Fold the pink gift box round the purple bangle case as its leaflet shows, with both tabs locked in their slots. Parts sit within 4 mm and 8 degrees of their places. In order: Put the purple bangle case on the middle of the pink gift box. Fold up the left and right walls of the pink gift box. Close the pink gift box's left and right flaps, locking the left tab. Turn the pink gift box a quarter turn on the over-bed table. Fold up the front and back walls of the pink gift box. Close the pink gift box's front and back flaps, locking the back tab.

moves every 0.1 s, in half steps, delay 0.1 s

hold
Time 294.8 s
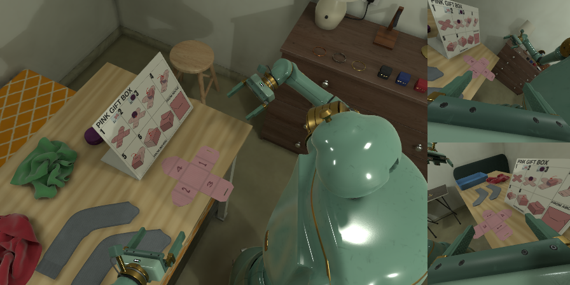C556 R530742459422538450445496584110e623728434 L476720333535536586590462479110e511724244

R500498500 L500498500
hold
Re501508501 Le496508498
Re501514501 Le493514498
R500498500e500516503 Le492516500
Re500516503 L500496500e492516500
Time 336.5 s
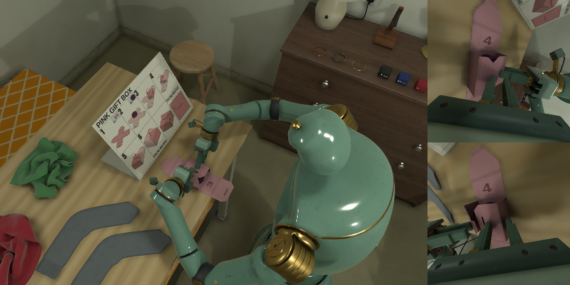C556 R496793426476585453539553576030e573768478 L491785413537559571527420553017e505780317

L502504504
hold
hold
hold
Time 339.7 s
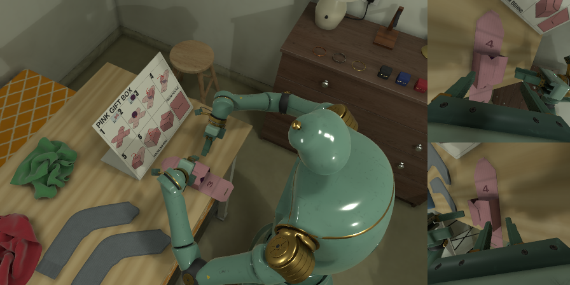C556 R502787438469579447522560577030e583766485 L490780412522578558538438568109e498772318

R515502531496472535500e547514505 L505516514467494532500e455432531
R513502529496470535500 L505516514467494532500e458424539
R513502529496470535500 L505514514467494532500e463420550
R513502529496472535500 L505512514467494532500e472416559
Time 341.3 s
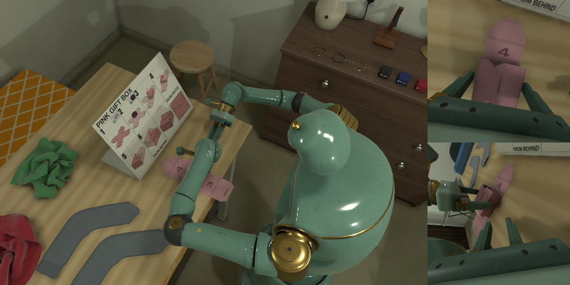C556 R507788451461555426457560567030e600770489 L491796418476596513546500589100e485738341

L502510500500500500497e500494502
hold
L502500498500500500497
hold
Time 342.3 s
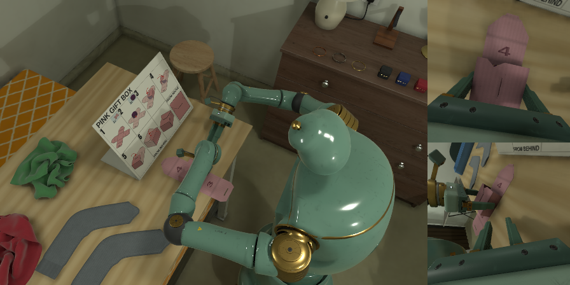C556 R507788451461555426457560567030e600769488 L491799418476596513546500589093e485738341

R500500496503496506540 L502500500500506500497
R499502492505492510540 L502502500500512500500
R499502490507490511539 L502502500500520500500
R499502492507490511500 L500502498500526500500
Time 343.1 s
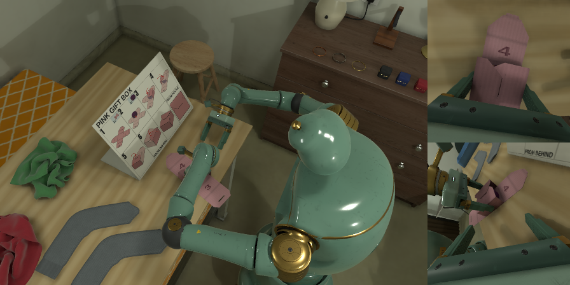C556 R507789448462555426442549566110e599770488 L492799418480596518568500574093e484737338

R499502492507490511500 L502500500500536500500
R497502492505490512500 L502500500502536500500
R497502490505490512500 L504500500502536500500
R499502490505490512500 L504500500500536500500
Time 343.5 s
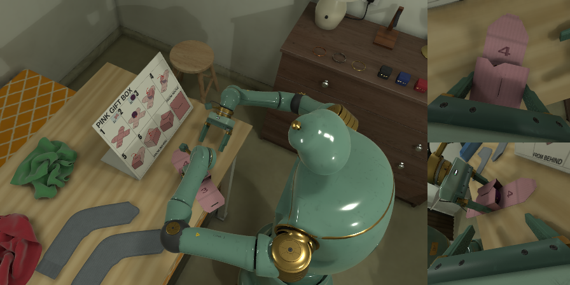C556 R506789447462555426435541564110e599770488 L492799418485596523583500555093e483736335

R499502492505492512500 L502500500500536500500
R499502492507492511500 L502500500500534500500
R499502490507490511500 L504500500500534500500
R499502492505490512500 L504500500502536500500
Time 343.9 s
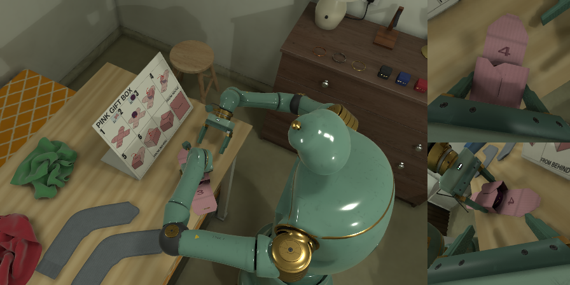C556 R506790445462555426427531560110e598770487 L493799418493596526596500528093e482736333

R499502492505490512500 L504500498502536500500
R499502490505490512500 L504500498500534500500
R497502490507492511500 L504500500500534500500
R497502492507492511500 L504500500500534500500
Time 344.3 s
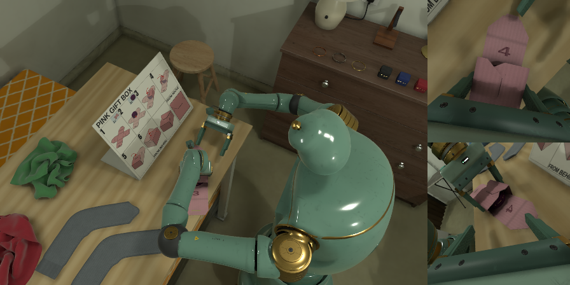C556 R505791443463555425420522555110e597770487 L494799418500596528600500501093e482735332

R499500492505490512500 L504500500500536500500
R499502492505490512500 L504500498500536500500
R499502492505490514500 L504500498500532500497
R499502490505490514500 L502500498500526500500
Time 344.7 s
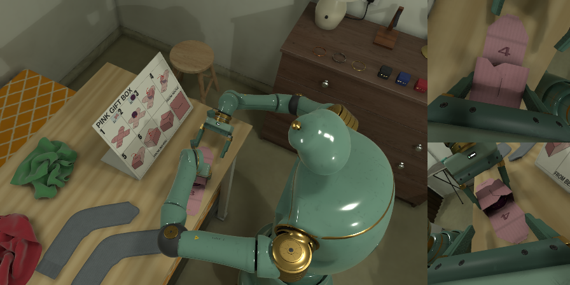C556 R505791441464555425415512550110e597771487 L494799418507596527597500474093e482734332

R499502490507492511500 L502500500500522500500
R497500492507492509500 L502500500500516500500
R500500496503494506500 L502500500500508500500
L502500500
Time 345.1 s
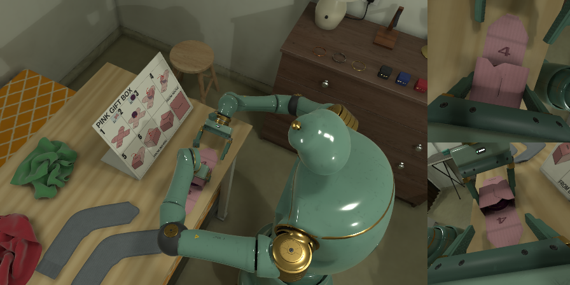C556 R504792439464556425411502545110e596771486 L495799417512596525591500458093e482733333

hold
hold
R500502500 L502500500500500500517
R500504500 L500496498502500500500
R502504498 L494480485508500497500
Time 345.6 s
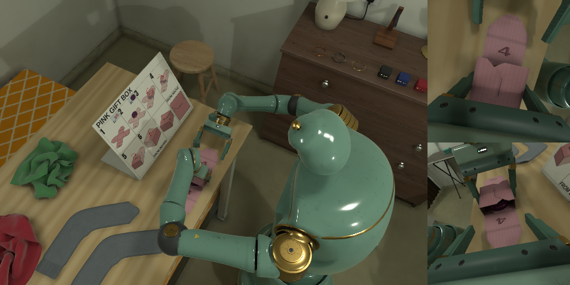C556 R504792439464555425410501544110e596771486 L495799417512596525591500458093e482733333

R502504498 L486464467515500492500
R500504498 L479468454525500489500
R500506500 L474482446533500484500
R500506500 L472494443538502482500
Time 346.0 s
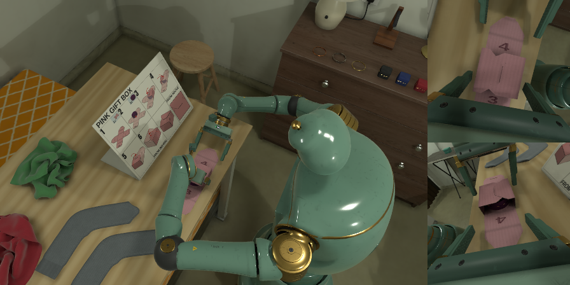C556 R504793439464555425410501544110e596771486 L493794413515593533590500457110e480733320

R502504500 L471500439542500479500
R502504500 L471504437542500479500
R500504500 L469508439540500482500
R500506500 L472516445537500484500
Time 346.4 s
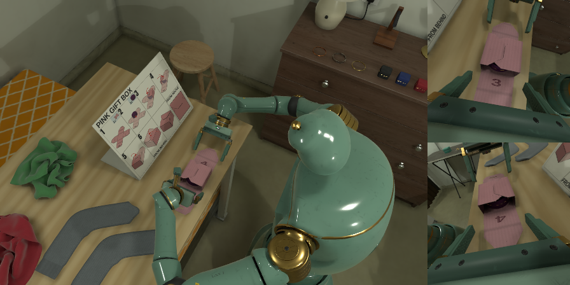C556 R504795439464555425410501544110e596772486 L486793398529574560590500457110e486743295

R500506498 L477520452533500486500
L485514471519498492500
R502500500
L500500500502500498500
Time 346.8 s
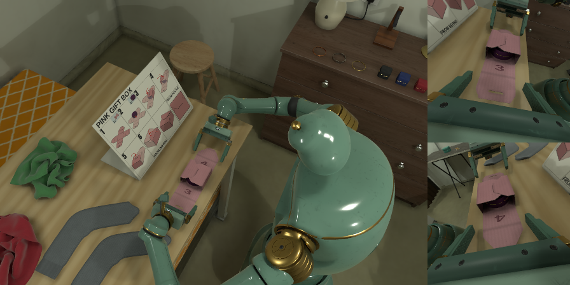C556 R504796439464555425410501544110e596772485 L481796389535556575590501457110e493750284

hold
L502500500
hold
hold
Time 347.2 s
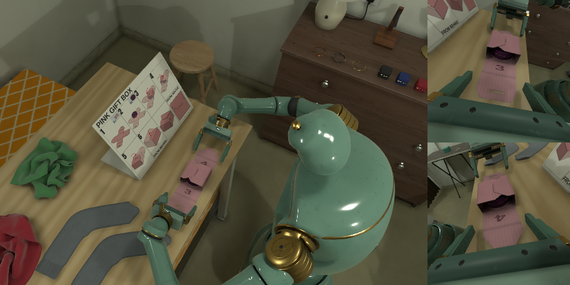C556 R504796439464555425410501544110e596772485 L481796389535555576591501458110e494750284

hold
L502500502
hold
hold
hold
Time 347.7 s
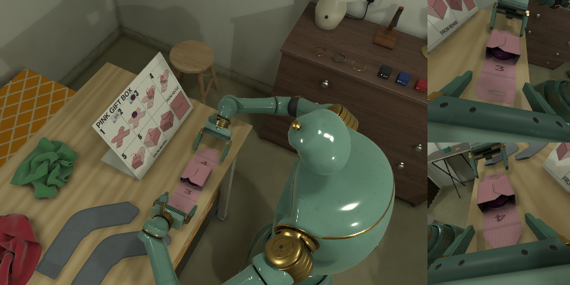C556 R504796439464555425410501544110e596772485 L482796389535555576590501457110e494750284

R500506502502500500495 L502508500498500498495
R499514506 L504518502
R499518506502498500495 L502520502498502498495
R500518502 L500518500
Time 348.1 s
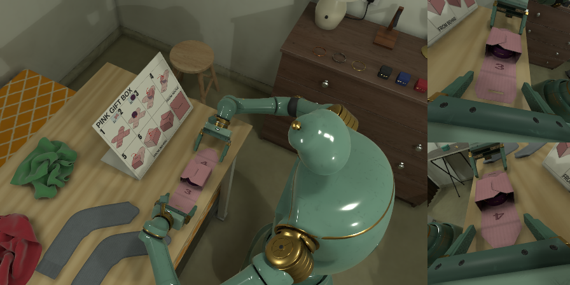C556 R504798440464556425410501544099e596772485 L482799389536556575590499457101e494751285

R500510498500500500495 L500510500500500500495
R502504498 L502504500
R502504498500500500495 L504504500500500500495
hold
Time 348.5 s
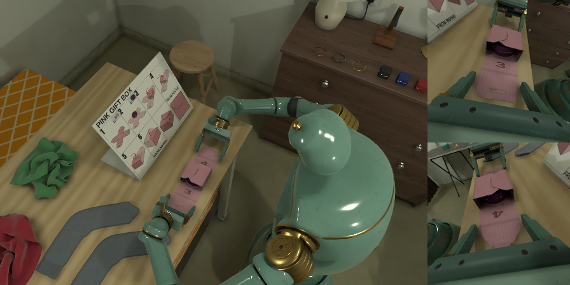C556 R504799440464556425410500543091e596772485 L482800389536555575590500457093e494752285

R500506498500500500495 L502504500498500500495
hold
L502504500500500500495
hold
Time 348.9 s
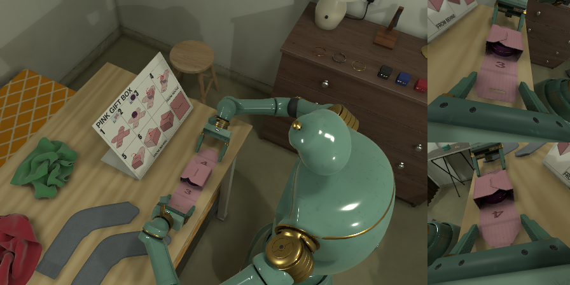C556 R504799440464555425410500543091e596773485 L482800389536556575590500457091e494752285

hold
R500496498512500495490e492496503 L502492502488500505490
R500486496523500490500 L504480504477500510500
R497478494529500487500 L505470506471502513500
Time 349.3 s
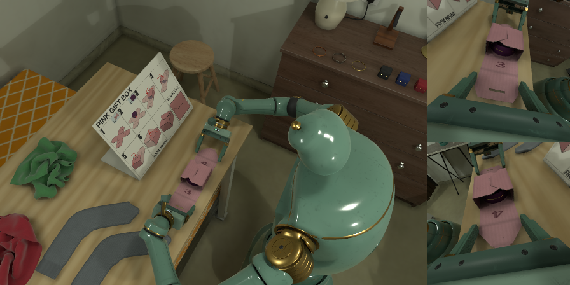C556 R504799440466561429410500543091e595772485 L482799389534561572590500457091e493751285

R497476492531500485500 L507468509469502513500
R495476490534500482500 L507468513465502514500
R493476489536498482500 L510466517463502516500
R492476485536498482500 L512466521464502518500
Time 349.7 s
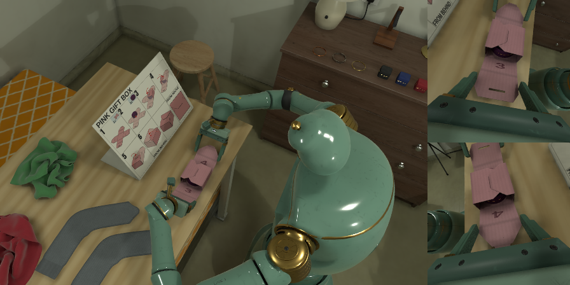C556 R503794438475581447410501544091e587765489 L483793391526580554591499458091e487741290

R492478483536500482500 L512470523464502518500
R492482483533500484500 L513476525465504516500
R492486485529498485500 L512480523471502513500
R493488487521498490500 L512486517479502510500
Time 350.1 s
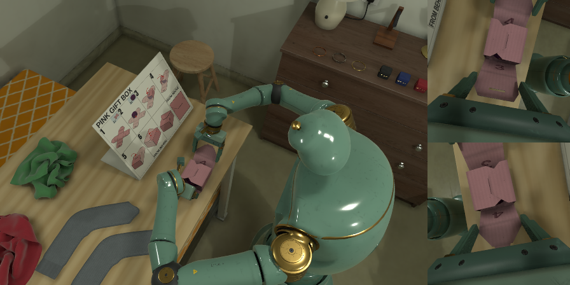C556 R502790435485594470410500544091e573754488 L485787395515594530591499458091e481730305

R495492490511500493500 L507492509486502505500
R500498498500500498500 L504498502498504500500
R502502504490500505500 L499504494510504495500
R505508508479500510500 L497514486523502490500
